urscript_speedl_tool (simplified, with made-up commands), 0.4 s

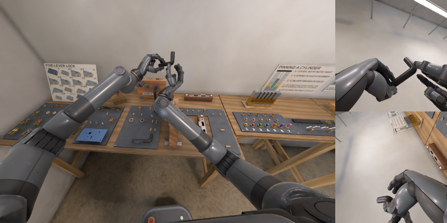R 28 232 534, -14 -73 67, 79 33 52, 34, tips 17 22 123, 26 71 124, 6 72 125, -13 40 67. L -32 249 601, 79 32 51, -2 86 -51, 12, tips 17 -33 123, 25 -61 125, 6 -62 124, -14 -43 57. Base. Camera 612, 0 71 70, 100 0 0

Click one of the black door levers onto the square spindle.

right: speedl(in_tool([0.002, -0.005, 0.044, -0.06, -0.01, 0.04]), a=5)
right: rq_move(165)
right: set_thumb([0.000, 0.000, 0.000])
right: set_index([0.000, 0.000, 0.000])
right: set_middle([0.000, 0.000, 0.000])
right: set_ring([0.000, 0.000, 0.000])
left: speedl(in_tool([0.000, 0.000, 0.000, 0.00, 0.00, 0.00]), a=5)
left: rq_move(255)
left: set_thumb([0.000, 0.000, 0.000])
left: set_index([0.000, 0.000, 0.000])
left: set_middle([0.000, 0.000, 0.000])
left: set_ring([0.000, 0.000, 0.000])
set_base([0.000, 0.000, 0.000])
